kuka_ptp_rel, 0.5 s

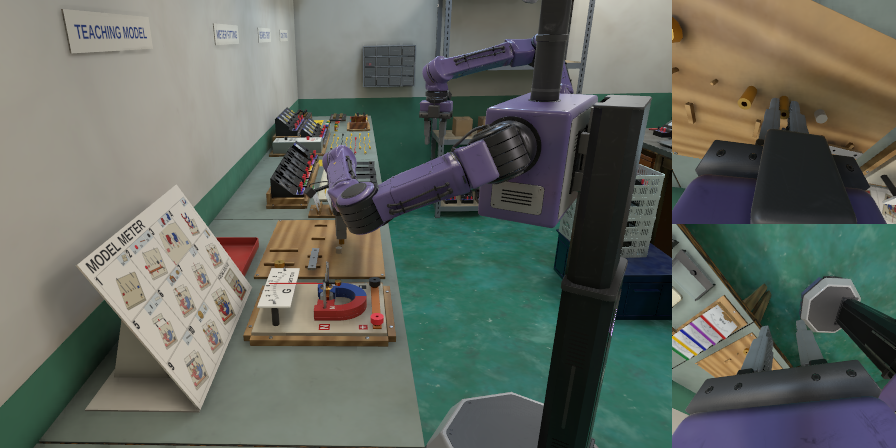R joints 157 51 34 119 -28 -93 -30, 420 -245 244, 0 0 -100, -97 -22 0, 35. L joints 61 33 112 91 -74 -117 -49, 528 132 32, 0 0 -100, -64 77 0, 15. Torso joints 728. Base. Camera -219 1217 558, 54 -77 -35, -82 -57 -2

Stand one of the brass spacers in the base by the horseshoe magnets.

R: PTP_REL {A1 0.09, A2 0.00, A3 0.01, A4 0.11, A5 0.02, A6 -0.01, A7 0.09}
L: PTP_REL {A1 3.71, A2 4.47, A3 -0.31, A4 5.00, A5 6.64, A6 -3.32, A7 2.66}
L: GRIP(0.0)
